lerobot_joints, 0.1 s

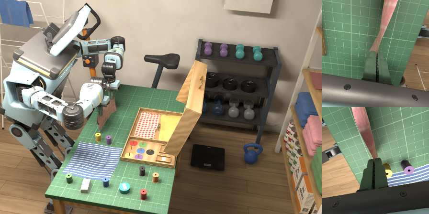R joints 112 30 -88 123 89 -91 8, 377 -81 130, 0 1 -100, 100 -10 0, 2. L joints 116 32 -92 122 -91 89 -6, 392 97 131, 2 1 -100, -100 10 -2, 2. Torso joints 427. Base. Camera 933 -1564 1280, -11 81 -57, 99 17 4
{"right_j1.pos": 112.3, "right_j2.pos": 30.0, "right_j3.pos": -88.3, "right_j4.pos": 122.8, "right_j5.pos": 88.6, "right_j6.pos": -90.8, "right_j7.pos": 8.5, "right_grip.pos": 2, "left_j1.pos": 115.9, "left_j2.pos": 32.0, "left_j3.pos": -91.8, "left_j4.pos": 121.7, "left_j5.pos": -90.7, "left_j6.pos": 88.8, "left_j7.pos": -5.8, "left_grip.pos": 2, "t1.pos": 426.8, "forward.pos": 0.0, "left.pos": 0.0, "turn_left.pos": 0.0}

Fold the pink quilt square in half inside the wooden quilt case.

{"right_j1.pos": 115.3, "right_j2.pos": 28.9, "right_j3.pos": -87.5, "right_j4.pos": 118.5, "right_j5.pos": 89.8, "right_j6.pos": -91.4, "right_j7.pos": 2.8, "right_grip.pos": 4, "left_j1.pos": 118.3, "left_j2.pos": 32.5, "left_j3.pos": -90.6, "left_j4.pos": 119.2, "left_j5.pos": -89.3, "left_j6.pos": 90.0, "left_j7.pos": -6.4, "left_grip.pos": 4, "t1.pos": 426.8, "forward.pos": -0.1, "left.pos": 0.0, "turn_left.pos": 0.0}
